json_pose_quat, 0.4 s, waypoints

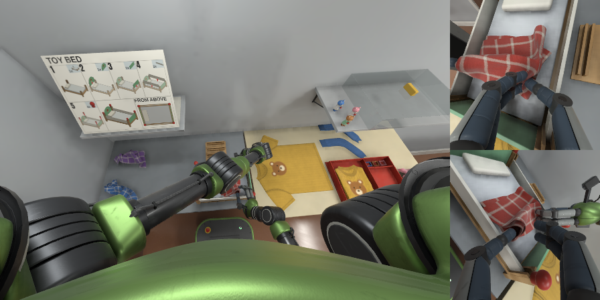R 300 -96 119, 81 33 -48, 58 -46 67, 30, tips 0 -24 146, 12 23 146, -12 23 147. L 435 -86 84, -35 50 -79, 94 19 -30, 0, tips 0 8 146, 12 -4 148, -12 -6 147. Base. Camera 96 -5 975, 47 -3 -88, -6 -100 0
{"right": {"position": [0.300, -0.096, 0.119], "rotation": [0.124, 0.695, 0.506, 0.495], "gripper": 0.030, "thumb": [0.000, -0.024, 0.146], "index": [0.012, 0.023, 0.146], "middle": [-0.012, 0.023, 0.147]}, "left": {"position": [0.435, -0.086, 0.084], "rotation": [0.314, -0.632, -0.705, -0.071], "gripper": 0.000, "thumb": [0.000, 0.008, 0.146], "index": [0.012, -0.004, 0.148], "middle": [-0.012, -0.006, 0.147]}, "base": [0.000, 0.000, 0.000]}

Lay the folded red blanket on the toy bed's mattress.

{"right": {"position": [0.269, -0.077, 0.146], "rotation": [0.177, 0.683, 0.575, 0.414], "thumb": [0.000, -0.025, 0.146]}, "left": {"position": [0.434, -0.087, 0.084], "rotation": [0.315, -0.632, -0.705, -0.072], "thumb": [0.000, -0.010, 0.137], "index": [0.012, 0.011, 0.140], "middle": [-0.012, 0.008, 0.141]}}
